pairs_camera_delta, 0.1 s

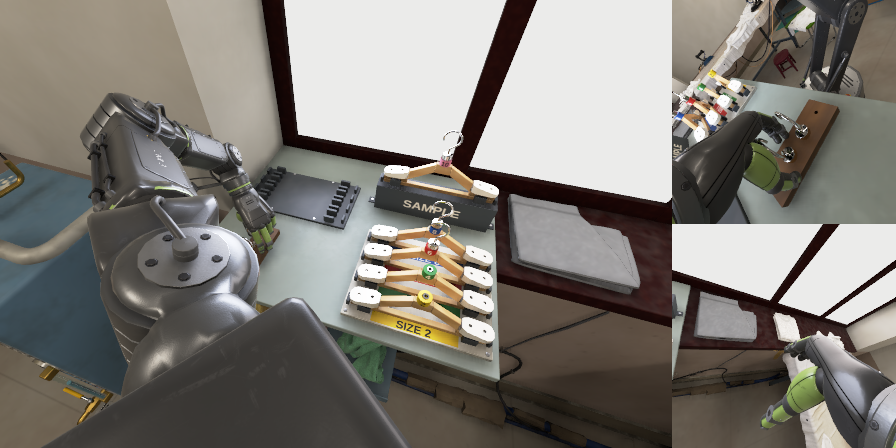R 518 47 281, 0 67 74, 81 -43 39, 96, tips 15 -12 123, 21 106 124, 4 106 125, -13 107 122, -28 104 102. L -211 43 794, 0 67 74, -65 -57 51, 54, tips 16 -12 124, 24 -81 126, 6 -81 125, -10 -40 66, -21 -39 60. Base. Head 54 48. Camera 640, 0 -67 -74

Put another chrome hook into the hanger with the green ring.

R: position x=+0 y=+0 z=+0 | L: position x=+1 y=+0 z=+1 grip=-14 thumb thumb_x=-1 thumb_y=-9 thumb_z=+0 index index_x=+0 index_y=+9 index_z=+0 middle middle_x=+0 middle_y=+9 middle_z=+0 ring ring_x=+0 ring_y=+0 ring_z=+0 little little_x=+0 little_y=+0 little_z=+0 | base forward=+0 left=+0 turn_left=+0.0
